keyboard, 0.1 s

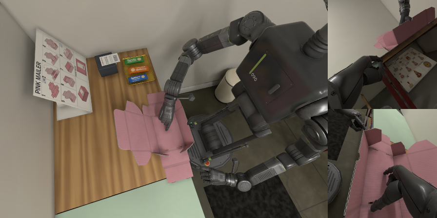R 74 846 337, 1 100 9, -21 9 -97, 70, tips 15 -12 123, 16 103 124, 6 44 75, -10 40 66, -22 39 59. L 242 925 69, -76 64 13, 63 77 -11, 0, tips 33 -78 95, 29 -110 122, 6 -40 64, -9 -38 59, -22 -38 55. Base. Camera 1665, 5 90 43, 100 -6 0

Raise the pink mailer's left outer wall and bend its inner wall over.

R> a1 x15 L> a8 w6
